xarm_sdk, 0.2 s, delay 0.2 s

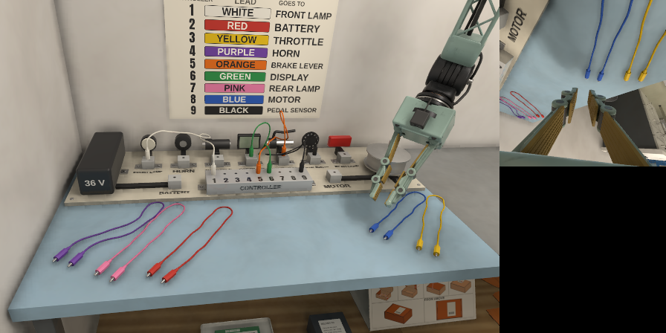R 547 304 950, -39 52 -77, -76 -64 -5, 26. Base. Camera -120 771 1414, 86 -17 -49, -16 -99 6
arm.set_servo_cartesian([546.7, 303.6, 949.7, -176.5, 39.9, -47.7])
arm.set_gripper_position(128)
base.move(0.0, 0.0, 0.0)

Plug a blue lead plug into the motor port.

arm.set_servo_cartesian([544.3, 299.8, 922.8, -180.1, 45.1, -52.2])
base.move(-0.2, -0.1, 0.0)
